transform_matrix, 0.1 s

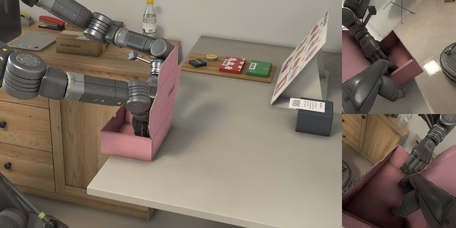R 544 -16 857, 1 -1 -100, -4 100 -1, 69, tips 15 8 125, 21 93 126, 4 92 125, -12 95 122, -27 95 107. L 517 129 864, 0 -2 -100, -2 100 -2, 49, tips 15 -20 124, 21 -84 125, 4 -84 125, -12 -82 122, -27 -76 109. Base. Camera 997 -1363 1680, -23 86 -46, 96 28 4
right matrix: -0.999 -0.042 0.007 0.544 -0.042 0.999 -0.005 -0.016 -0.007 -0.005 -1.000 0.857; gripper: 0.069; thumb: 0.015 0.008 0.125; index: 0.021 0.093 0.126; middle: 0.004 0.092 0.125; ring: -0.012 0.095 0.122; little: -0.027 0.095 0.107
left matrix: -1.000 -0.022 -0.003 0.517 -0.022 1.000 -0.021 0.129 0.004 -0.021 -1.000 0.864; gripper: 0.049; thumb: 0.015 -0.020 0.124; index: 0.021 -0.084 0.125; middle: 0.004 -0.084 0.125; ring: -0.012 -0.082 0.122; little: -0.027 -0.076 0.109
base: 0.000 0.000 0.000

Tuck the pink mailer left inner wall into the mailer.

right matrix: -0.999 -0.042 0.001 0.542 -0.042 0.999 -0.006 -0.021 -0.001 -0.006 -1.000 0.842; gripper: 0.078; thumb: 0.015 0.001 0.125; middle: 0.004 0.094 0.126
left matrix: -1.000 -0.023 -0.004 0.517 -0.023 1.000 -0.020 0.129 0.005 -0.020 -1.000 0.863; gripper: 0.047; thumb: 0.015 -0.023 0.124; index: 0.021 -0.084 0.126; middle: 0.004 -0.084 0.126; little: -0.027 -0.077 0.109
